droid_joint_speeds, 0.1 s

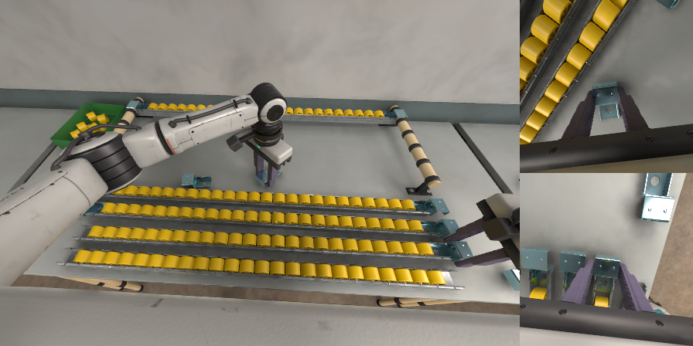R joints 44 97 -70 118 82 -65 -66, 297 -461 22, 0 0 -100, -100 0 0, 45. L joints 66 8 -75 74 64 -93 17, 490 4 20, 0 0 -100, 71 70 0, 40. Torso joints 386. Base. Head 3 54. Camera 143 4 525, 58 3 -81, 5 -100 0

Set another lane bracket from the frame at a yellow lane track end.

[0.03, 0.04, 0.05, 0.03, 0.06, -0.06, -0.03, 0.57, 0.03, 0.02, 0.03, 0.05, 0.03, -0.05, 0.01, 0.99, 0.001, 0.000, 0.000, 0.00, 0.00, 0.00]
